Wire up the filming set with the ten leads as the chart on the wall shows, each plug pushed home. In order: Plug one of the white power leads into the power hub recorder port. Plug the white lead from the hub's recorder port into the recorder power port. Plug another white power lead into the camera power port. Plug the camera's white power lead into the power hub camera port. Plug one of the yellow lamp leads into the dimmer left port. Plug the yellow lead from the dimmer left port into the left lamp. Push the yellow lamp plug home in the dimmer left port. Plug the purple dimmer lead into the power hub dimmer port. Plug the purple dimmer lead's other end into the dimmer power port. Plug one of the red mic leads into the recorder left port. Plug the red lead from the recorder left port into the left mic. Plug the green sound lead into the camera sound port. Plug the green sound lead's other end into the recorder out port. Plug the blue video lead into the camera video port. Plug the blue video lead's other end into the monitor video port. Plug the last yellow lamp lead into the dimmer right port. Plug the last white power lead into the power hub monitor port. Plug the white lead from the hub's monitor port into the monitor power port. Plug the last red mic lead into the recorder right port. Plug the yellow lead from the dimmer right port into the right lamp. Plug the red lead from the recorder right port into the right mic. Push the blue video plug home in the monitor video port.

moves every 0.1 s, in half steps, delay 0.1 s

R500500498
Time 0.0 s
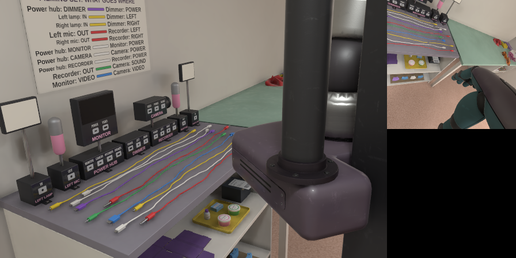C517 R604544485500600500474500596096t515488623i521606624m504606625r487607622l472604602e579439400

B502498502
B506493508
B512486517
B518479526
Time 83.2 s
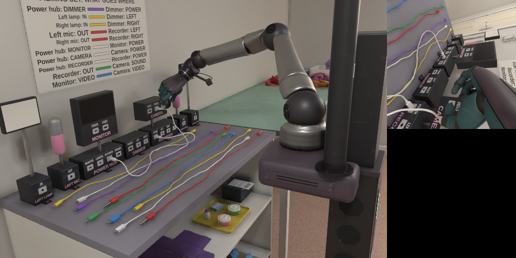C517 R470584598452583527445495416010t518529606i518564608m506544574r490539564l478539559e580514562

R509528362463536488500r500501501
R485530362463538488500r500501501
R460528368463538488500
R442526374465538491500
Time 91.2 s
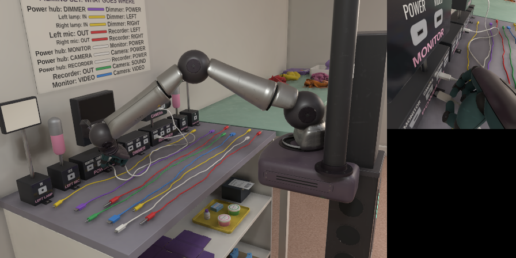C517 R417625537458587527554500584002t518534606i518557608m507545562r490543556l478542551e500534504

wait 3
R504498500
hold
R504498502
hold
hold
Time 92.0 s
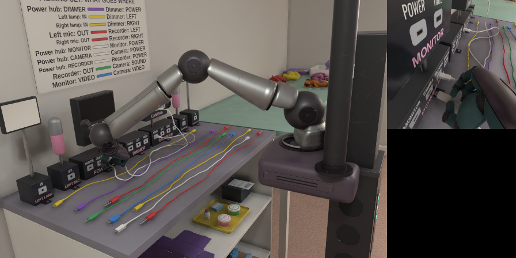C517 R417625537458586527554500584002t518534607i518557608m507545562r490543556l478542551e501534504

R502498502502494500500
R500498504504488500500
R498498504506484501500
R495496506508482501500
R493498505
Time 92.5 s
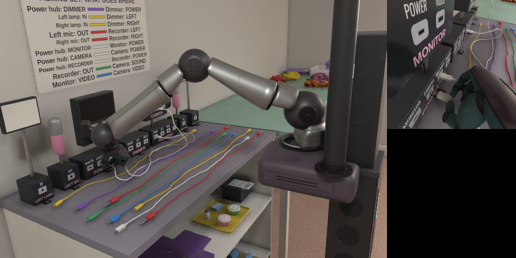C517 R417625538456586526549499587002t518534607i518557608m507545562r490543556l478542551e501533504

R493496507
R493498507
R493498507500498500500
R495498506
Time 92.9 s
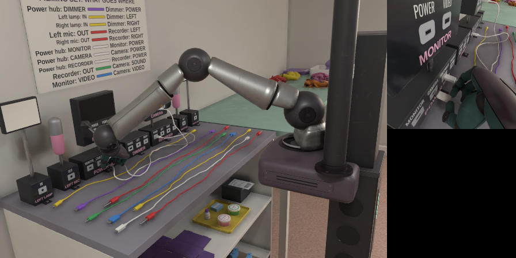C517 R415625539455585526545497589002t518534607i518557608m507545562r490543556l478542551e501533504

hold
Rt501508496i502492496m500500501
Rt501509495i502490495
Rt501511494i502489494
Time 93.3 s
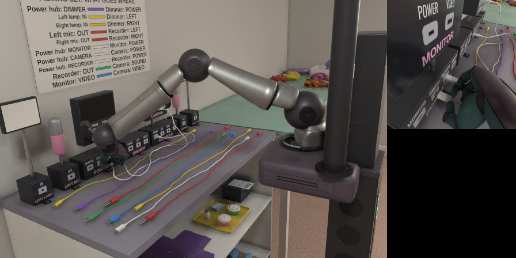C517 R415625539455585526545497589002t518534606i519557608m507545562r490543556l478542551e501533504

Rt502512494i502488493
Rt503516491i504484490
R500498502t504524484i506478483r500499501
R498498504t504526482i506476481
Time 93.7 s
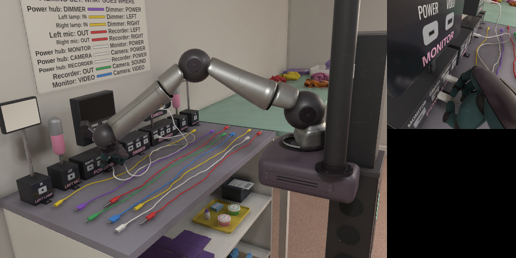C517 R415625539455585526545497589002t518534606i518557609m507545563r490543556l478542551e501533504

R493496505t504527481i506475480r499500500
R489496509r500501499
R487496511
R483496514
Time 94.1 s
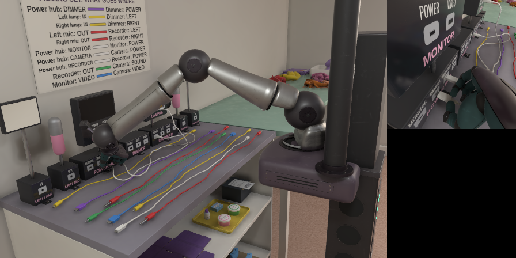C517 R415625539455586526545497589002t517534607i518557609m507545563r490543556l478542551e501534504

R480496516
R480494516
R485496513
hold
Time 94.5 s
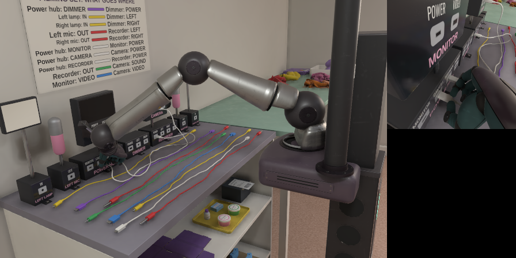C517 R413625540455586526545497589002t516535607i518558609m507545563r490543556l478542551e500536504

R487496513
hold
hold
hold
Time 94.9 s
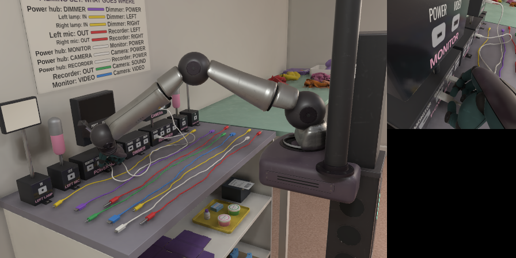C517 R413624540455586526545497589002t514535606i518558609m507545563r490543556l478542551e500536505

hold
R497498506
R504498502t505521487i505479485
R506498501t502508496i502492496
Rt500499500i500501500e499498492
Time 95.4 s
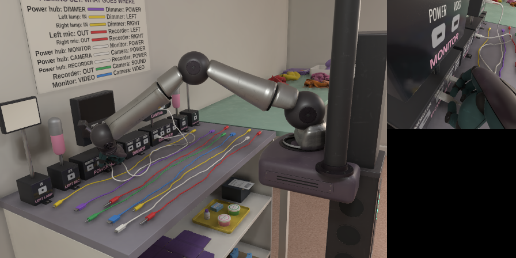C517 R413624540455585526545497589002t514535607i518558609m507545563r490543556l478542551e500535505

Rt500497500i500503500
Rt500494502i499506500
R504496502t501494500i498507499m500499505r500498503l500500503
Rt503495500i499504499m500498507r500499503l500499503
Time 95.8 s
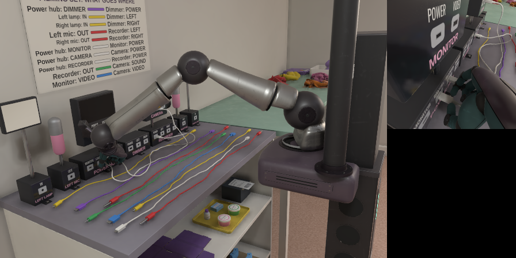C517 R413625540455585526545497589010t515529608i518563609m507544564r490543557l478541551e500535504

Rt503500499m500498507r500498506l501498506
Rt502502499i500500499m500500506r500499504l500499504
R504494498l500500503
R506490497t500502500m499501503r500500502l500500502
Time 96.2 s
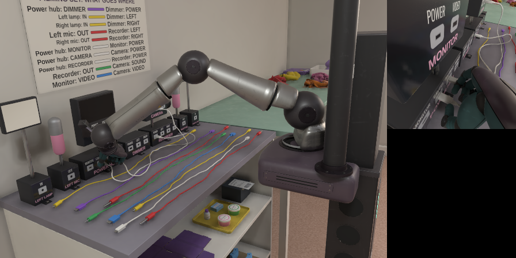C517 R413624540455585526545497589010t517529606i518564608m507543573r490541562l478540557e500534504

R519476494r500500502
R535460491m500500501r500500502
R559436492500498498500r500500502l500500501
R581416494503494494500t500499500
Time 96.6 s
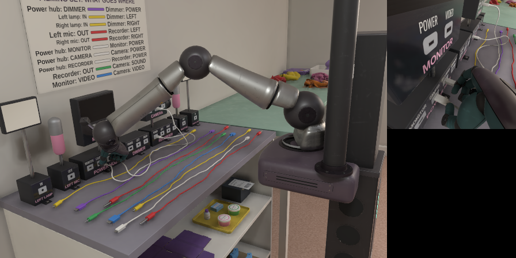C517 R417619539455585526544497590009t517530607i518564607m506543574r490541564l478540559e503528503

R598406503505484486500t500499500
R611404517508476479500r500499501l501499501
R619414537511468471500
R621424558511464469500
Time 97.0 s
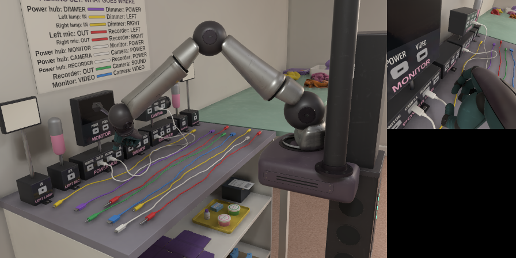C517 R433605540460588524534490593009t517529607i518564607m506543574r490540566l479539560e517510505

R621440576511462467500
R618450590511462467500
R615458595511462467500e595438517
R615462601511462467500
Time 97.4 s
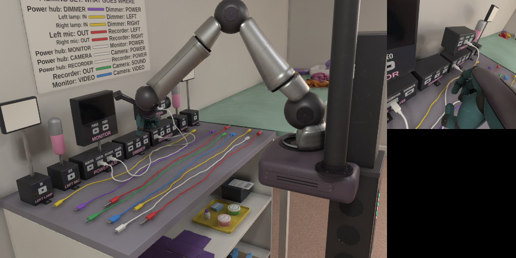C517 R452597552471593522512480597009t517529607i518564607m506543574r490540566l479539560e533497509

R613466603511462467500
R613468605513462467500
R610472609513462467500
R606474611513462467500
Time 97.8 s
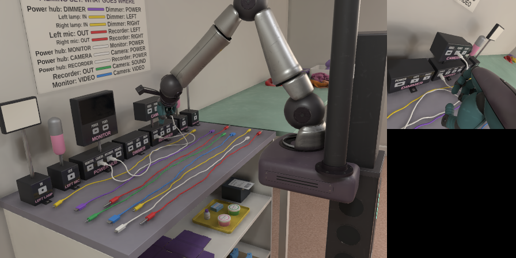C517 R469592568483596524487474596009t517529607i518564607m506543574r490540566l479539560e546490510

R603478616511462467500
R599482618511462467500
R595488624511462469500
R591492625511462469500
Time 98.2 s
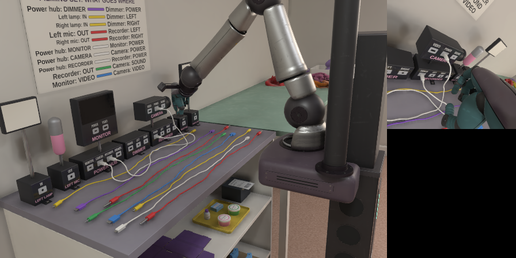C517 R485589587495596527463473589009t517529607i518564607m506543574r490540566l479539560e555488512

R582500630513462469500
R576506634513460467500
R561518638513460467500
R549528641511462467500
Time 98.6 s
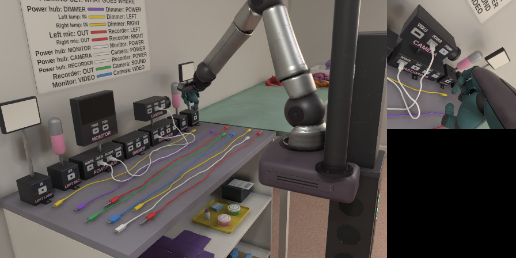C517 R497590607506594533441476577009t517529607i518564607m506543574r490540566l479539560e555489519

R533540642511462469500
R515548640511462469500
R499560637513462469500
R487570631513462469500
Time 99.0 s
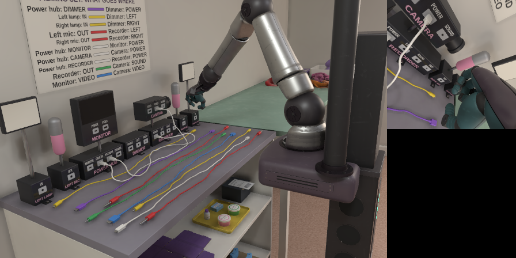C517 R501597629514590540423485562010t517529607i518564607m506543574r490540566l479539560e550498534

R478586621513462469500
R476598608513462469500
R474612586510466475500
R478618566510472479500
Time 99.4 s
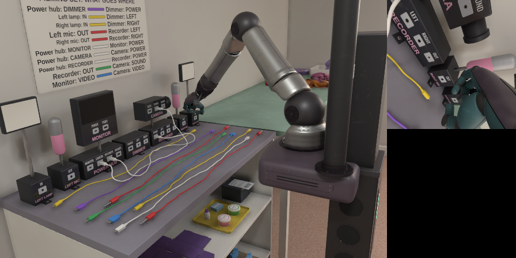C517 R499612648521585549410496544010t517529607i518564607m506543574r490540566l479539560e545513550

R482608542
R486588523
R489556509
hold
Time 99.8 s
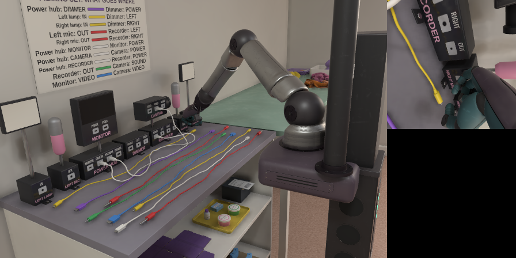C517 R496627653522582553407500538010t517529607i518564607m506543574r490540566l479539560e546524561

hold
hold
hold
hold
hold
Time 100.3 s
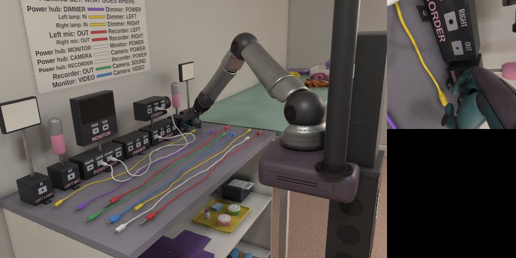C517 R496628654521582553407500538010t517529607i518564607m506543574r490540566l479539560e547526562

hold
R500500496
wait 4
R500508498
R498518498
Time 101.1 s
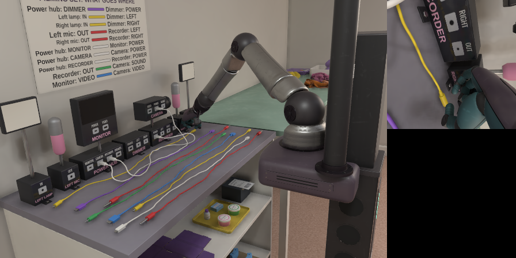C517 R496628653521582553407500538010t517529607i518564607m506543574r490540566l479539560e547526562

R498526498
R498526500t500505500i500495501
R500522498
R500516498i500495500
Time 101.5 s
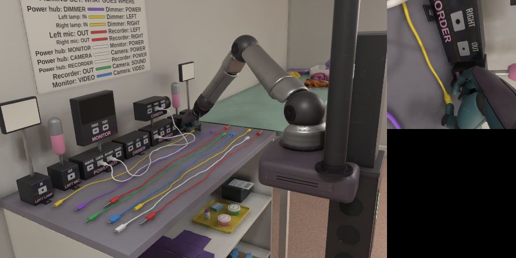C517 R495632653521582553407500538006t517532607i518562608m506543574r490540566l479539560e548529564

R500510498t500502500i501494500
Ri501494500
Rt500497499i500499499
Rt501503497i501497497m500500499r500500499l500500499
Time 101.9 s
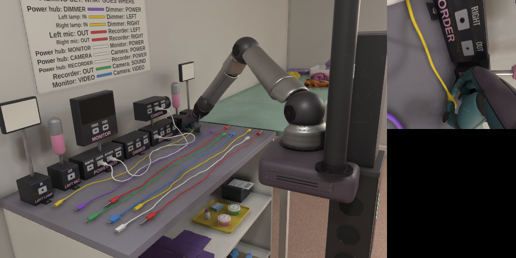C517 R495633653521582553407499538002t517534607i518557609m507543574r490540566l479539560e549529565

Rt502508495i502493495m500500497r500500497l500500497
R502502496t502512494i502491495l501500497
R502498496m500500497r500500497
R505482494t501512494i501489495m500500497r500500497l501501497
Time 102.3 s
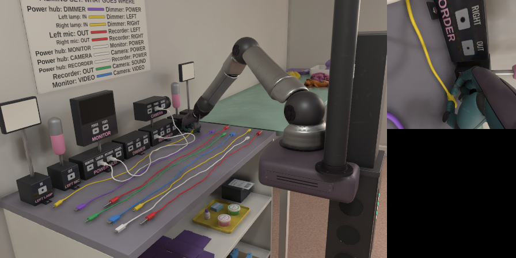C517 R495633654521582553407499538001t518534606i519557607m507543571r490540563l479539557e549530565

R507458493500498498500m500500497r500500497
R509420487500490500500t501510495i502490496m500500497r500500497l500500498
R512390477500480502500t501506497i501494498m500500497r500500497l500500498
R518370460500468502500t501505497i501495498m500500497l500500498
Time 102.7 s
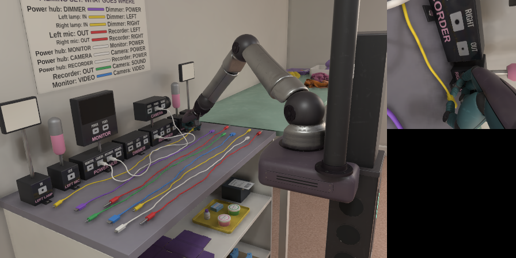C517 R496627652520582553407500535001t518534606i519557608m507544568r491540560l479539554e550523561

R522366440500460502500i500495497m500500497r500501498l500501498e592406461
R524374418498456504500t501507496i501493496e603408454
R524386398498454504500t500508496i501492496m500501498r499501499l500501499
R521400381498454504500t501510495i502491495r499501499l500501499
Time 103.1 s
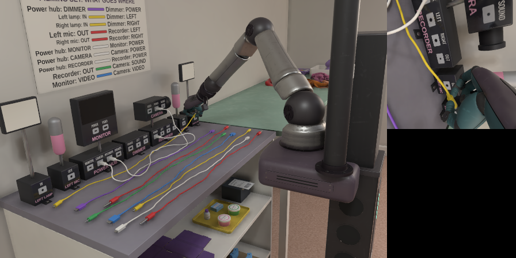C517 R498607644508582556401499516001t518534606i518557608m507544564r491541558l479540552e566508555

R516412369498452504500t501511494i502490494m500501499
R503426362498452504500t501512493i502489493r500501499l500501499
R487438358498452504500r500502499
R465450358498452504500t501514493i502488493
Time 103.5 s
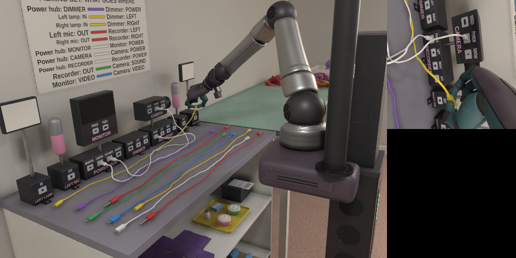C517 R500594624492583556400497491002t518534606i518557608m507545563r490542556l478542551e580498545

R445462360498452504500e514470455
R427474364498452504500e495482471
R414482369498454504500e483492486
R403490374498454504500t504509495i494491494
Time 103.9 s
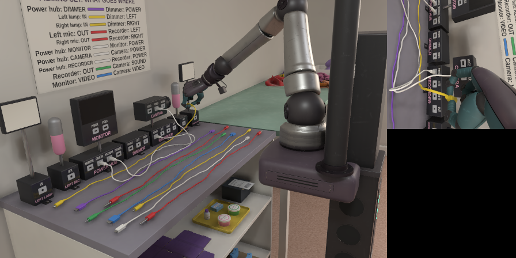C517 R490588603477583551406495467000t515537605i527554607m507545563r490543556l478542551e581495539

R399498380498454504500t504505497i493494496
R396516390498452504500t505504498i494495497
R393536403498452504500
R397566426498452504500i500494497
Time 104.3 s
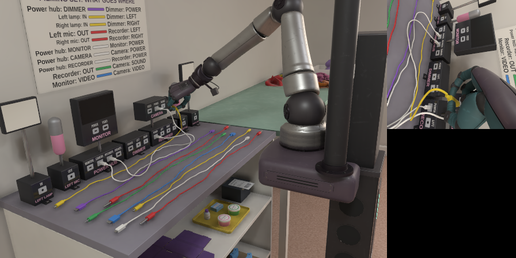C517 R474588585464583543417493445001t518535606i519556608m507545563r490543556l478542551e575498544

R402592451498454504500
R416614480498454504500
R426628501498456504500t501508496i501493496e421626595
R434630516500460504500t501510495i502492495e420630581
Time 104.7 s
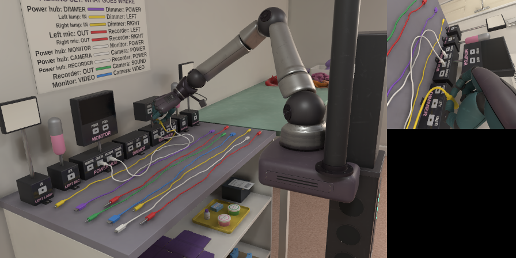C517 R458602577453582532434491426001t519534606i519556608m507545563r490543556l478542551e565513559

R438626522500468504500t501511495i502491495e420626563
R446600523t501512494i502490494e432604544
R454572522t501513493i502488493
R470538515t501512494i502489494
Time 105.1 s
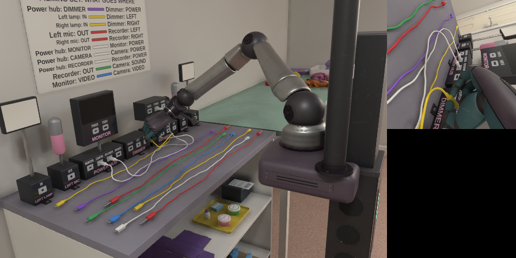C517 R448621580447582523447489416001t519534606i519556608m507545563r490543556l478542551e554530567

R485518509t500508496i501493496
Rt500506497i500495497
R500500500500500500500i500495497
hold
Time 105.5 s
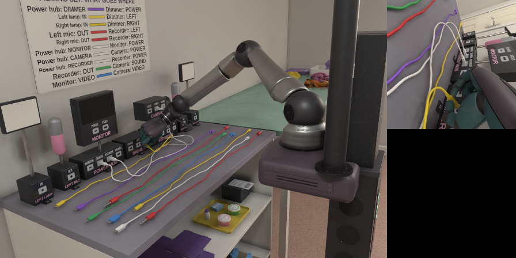C517 R445624582447582523447490416001t519535606i518556608m507545563r490543556l478542551e551533568

hold
hold
hold
hold
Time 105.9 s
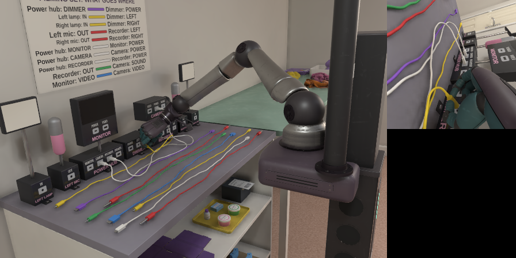C517 R445624582447582523448490416001t519535606i518556608m507545563r490543556l478542551e551533568

R496498502493496493500
R492498503483494484500
R487498507476492478500
R487498507474492475500
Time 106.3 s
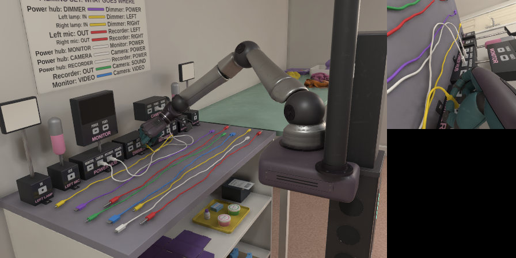C517 R444624582450585518449488415001t519535606i518556608m507545563r490543556l478542551e547534567

R489498507482494482500
R489498505
R491498505496498496500
R492498503
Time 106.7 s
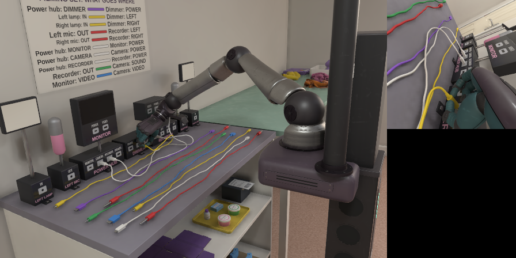C517 R443625583458590508450484415001t519535606i518556608m507545563r490543556l478542551e541538565

hold
R498498502
hold
hold
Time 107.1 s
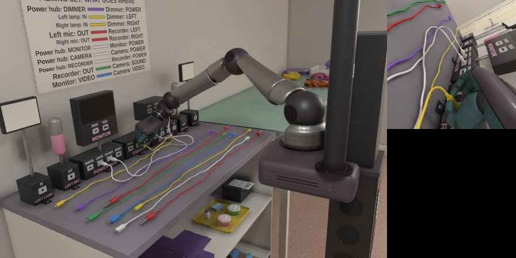C517 R442625584458591507450484415001t519535606i518556608m507545563r490543556l478542551e540539565

Ri501493497
Rt500508497i502492496
Rt500511495i502489494
R500498500t501518490i503483489m500500501r500500501l500500501
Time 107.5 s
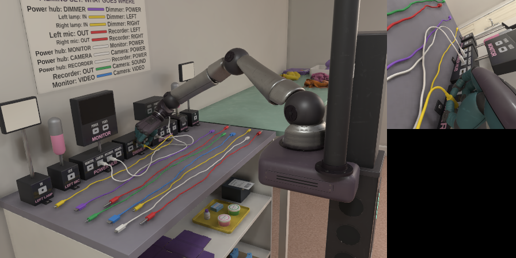C517 R442625584458591507450484415001t519534607i519556608m507545563r490543556l478542551e540539565

R498498502t502521487i504481486
R494498503t502523485i505479484
R491498505t502525482i505477481m500500499r500500499
R489498507t503526481i506476480l500500499
